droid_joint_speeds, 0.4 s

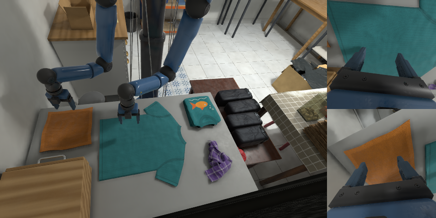R joints 35 9 107 1 -114 -38, 407 -441 112, 3 0 -100, -5 100 0, 80. L joints -38 21 92 -3 -110 44, 468 -67 124, 7 2 -100, -14 99 1, 80. Torso joints 700. Base. Camera 933 63 900, -59 5 -81, -5 99 10

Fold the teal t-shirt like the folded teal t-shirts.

[-0.29, -0.24, 0.25, 0.03, 0.05, 0.17, 0.26, -0.12, -0.49, 0.65, -0.17, -0.09, 0.39, 0.26, 0.000, 0.000, 0.000, 0.000]
